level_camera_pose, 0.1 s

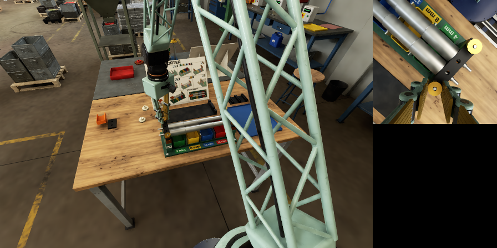R -121 589 640, -1 100 1, -64 0 -77, 28. Base. Head -15 45. Camera 738, 0 71 71, 100 0 0
R470647410499600501436500423028 B500500500 E500500

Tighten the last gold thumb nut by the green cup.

R470647410500600500414500449020
